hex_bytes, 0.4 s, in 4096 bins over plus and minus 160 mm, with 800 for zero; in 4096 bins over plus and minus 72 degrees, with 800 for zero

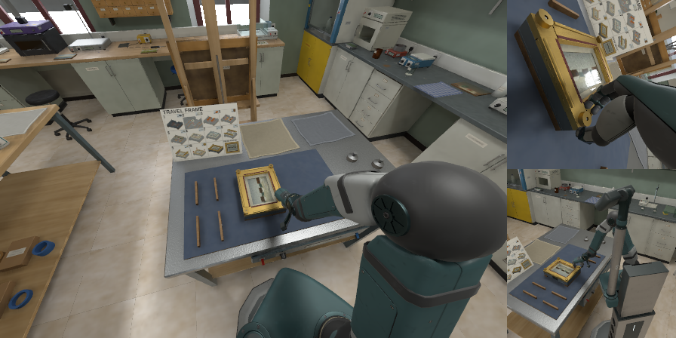R 139 684 359, 26 95 18, -52 -2 85, 34, tips 14 22 124, 24 72 125, 6 71 125. Base. Head 36 51. Camera 777, 0 78 63, 100 0 0

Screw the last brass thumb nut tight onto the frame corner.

8047FE7FD7F87BB7A6B4880B8328008008008008017C5800800800800800800
